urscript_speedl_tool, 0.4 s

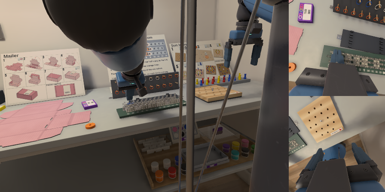R 374 87 649, 1 99 14, 100 0 -2, 94. L -76 180 624, -18 78 60, 96 -1 29, 1. Base. Camera 250, -2 28 96, 100 8 0

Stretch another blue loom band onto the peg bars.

speedl(in_tool([0.000, 0.000, 0.000, 0.00, 0.00, 0.00]), a=5) # right
rq_move(0) # right
speedl(in_tool([-0.008, 0.017, 0.013, 0.01, -0.03, 0.01]), a=5) # left
rq_move(241) # left
set_base([0.000, 0.000, 0.000])
